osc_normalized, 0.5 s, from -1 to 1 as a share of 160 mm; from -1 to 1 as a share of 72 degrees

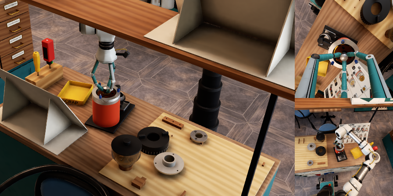R 541 -256 1018, 0 0 -100, 99 12 0, 19, tips 0 -16 198, 14 9 199, -12 9 198. Base. Camera 1653 625 1991, -70 -42 -58, -55 83 6

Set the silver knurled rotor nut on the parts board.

[-0.001, -0.001, 0.013, 0.002, 0.000, 0.035, 0.95, 0.000, 0.000, 0.000, 0.000, 0.000, 0.000, -0.006, -0.006, 0.000, 0.000, 0.000, 0.000]
